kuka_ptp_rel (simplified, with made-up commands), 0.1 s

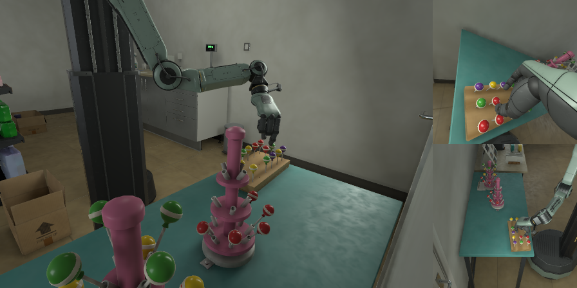R joints -69 19 80 -38 -98 85, 384 445 123, 1 -1 -100, 92 -38 1, 27, tips 19 24 149, 19 88 150, 8 52 89, -14 48 80. Torso joints 794. Base. Camera 993 -219 418, -77 54 -35, 57 82 3

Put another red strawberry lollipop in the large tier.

PTP_REL {A1 -0.08, A2 -0.05, A3 -0.08, A4 -0.01, A5 0.06, A6 0.14}
GRIP(27.0)
